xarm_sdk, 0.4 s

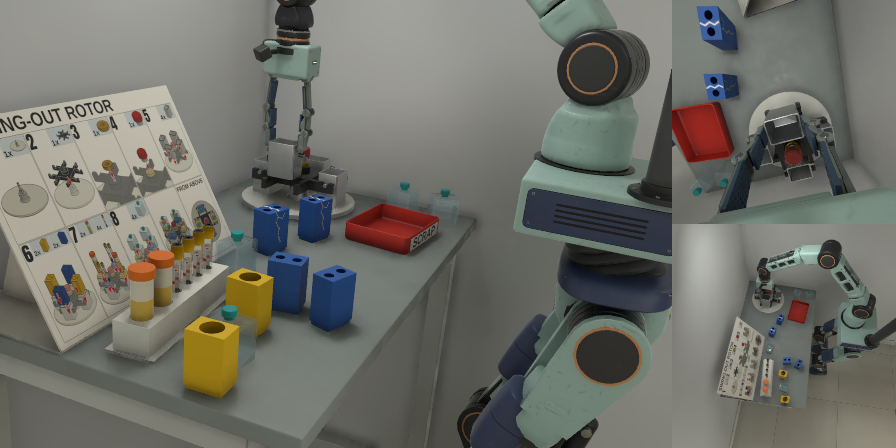R 588 -108 155, 0 0 -100, 100 -2 0, 57. Base. Camera -4 1139 468, 33 -88 -33, -92 -38 9
arm.set_servo_cartesian([588.3, -108.5, 155.4, 179.9, 0.1, 88.8])
arm.set_gripper_position(351)
base.move(0.0, 0.0, 0.0)

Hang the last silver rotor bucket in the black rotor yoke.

arm.set_servo_cartesian([588.7, -108.0, 128.0, 179.9, 0.1, 88.8])
arm.set_gripper_position(291)
